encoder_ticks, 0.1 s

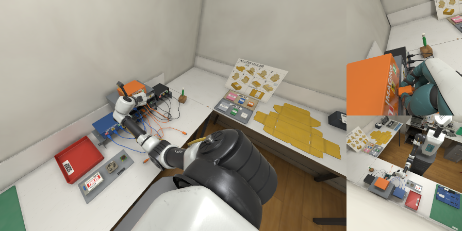R joints 31 1 72 -52 -73 129, 618 -381 248, 75 -24 -61, -32 -95 -2, 0, tips 9 46 120, 16 69 127, 7 45 63, -10 43 56, -22 42 51. Torso joints 448. Base. Head -50 48. Camera 40 -64 748, 43 -51 -75, -77 -64 0
2402,2063,2865,1461,1217,3519,0,9,46,120,16,69,127,7,45,63,-10,43,56,-22,42,51,448,0,0,2048,1480,2595

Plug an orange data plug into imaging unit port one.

2396,2072,2885,1496,1228,3476,0,16,51,119,18,47,121,7,45,63,-10,43,56,-22,42,50,447,0,0,2048,1482,2595
